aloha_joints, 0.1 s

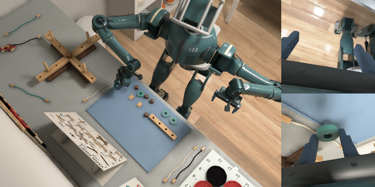R joints 100 49 -109 129 -116 93 124, 413 -233 876, 35 -32 -88, 68 73 1, 42. L joints 125 91 -90 135 -63 114 -130, 248 343 1030, -1 0 -100, 0 -100 0, 110. Torso joints 322. Base. Camera 1019 303 2370, -38 -23 -89, -57 82 3
[2.178, 1.582, -1.565, 2.357, -1.102, 1.998, -2.261, 1.00, 1.739, 0.855, -1.901, 2.253, -2.032, 1.615, 2.172, 0.38, 0.322, 0.000, 0.000, 0.000]

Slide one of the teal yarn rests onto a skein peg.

[2.176, 1.583, -1.567, 2.359, -1.105, 1.995, -2.263, 1.00, 1.831, 0.999, -1.865, 2.269, -1.974, 1.607, 1.968, 0.30, 0.323, 0.000, 0.000, 0.000]
